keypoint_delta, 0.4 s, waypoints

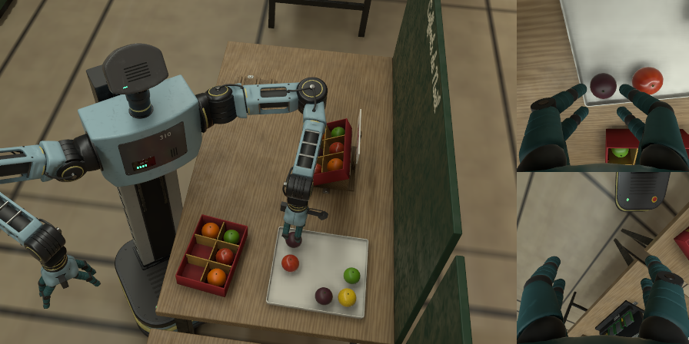R -471 1343 668, 0 100 0, 88 0 47, 112, tips 19 -66 131, 19 66 131, -19 66 131, -19 -66 131. L 127 1495 943, 0 100 0, -29 0 -96, 43, tips 19 30 131, 19 -30 131, -19 -29 131, -19 29 131. Base. Camera 1581, 1 79 62, 100 -1 0

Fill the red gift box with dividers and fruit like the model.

R500500500500500500500500500i500500500m500500500 L500519499502501504499501495t500499500i500500500m500500500r500500500 B500500500
